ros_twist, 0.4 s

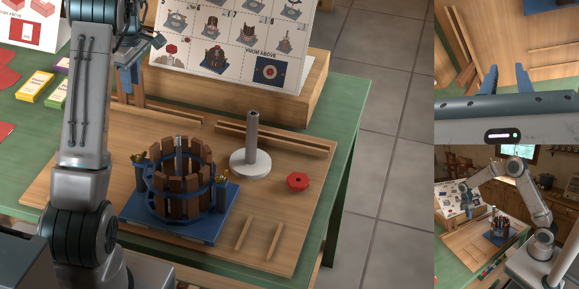R 579 148 210, 0 0 -100, -100 9 0, 29. Base. Camera -614 -482 1186, 71 25 -66, 33 -94 1

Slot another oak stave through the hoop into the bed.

twist: {linear: {x: 0.184, y: 0.136, z: -0.040}, angular: {x: 0.01, y: -0.01, z: 0.12}}
gripper: {position: 0.032}
cmd_vel: {linear: {x: 0.000, y: 0.000}, angular: {z: 0.000}}
